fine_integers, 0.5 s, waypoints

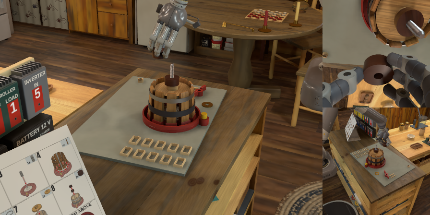R 695 18 268, 33 11 -94, -17 98 5, 46, tips 0 -32 175, 30 26 177, 0 37 178, -30 24 176. Base. Camera 78 1393 806, 36 -81 -46, -91 -41 1
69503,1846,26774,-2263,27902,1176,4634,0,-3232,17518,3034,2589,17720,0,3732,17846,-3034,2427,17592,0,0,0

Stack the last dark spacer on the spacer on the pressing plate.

62390,7022,28582,-2237,28049,1254,3136,0,-2118,17248,3034,2429,17684,0,1994,17456,-3034,2391,17581,2,2,-4
